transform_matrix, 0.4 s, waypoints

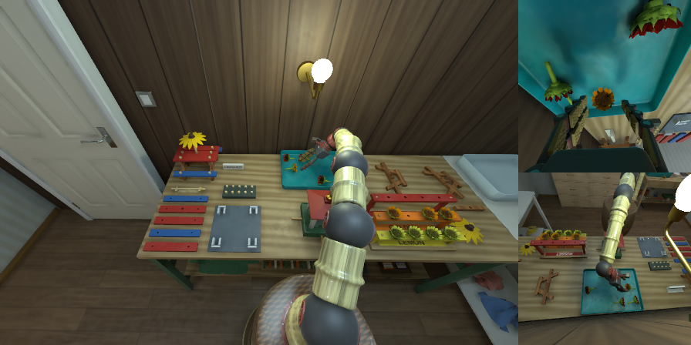R 736 -384 84, 29 49 -82, -87 50 0, 70. Base. Camera 54 157 927, 62 -23 -75, -35 -94 0
matrix: -0.408 -0.867 0.286 0.736 -0.713 0.498 0.493 -0.384 -0.570 -0.002 -0.822 0.084; gripper: 0.070
base: 0.000 0.000 0.000

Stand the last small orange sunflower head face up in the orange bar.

matrix: -0.392 -0.877 0.279 0.758 -0.721 0.481 0.499 -0.354 -0.571 -0.005 -0.821 0.039; gripper: 0.067
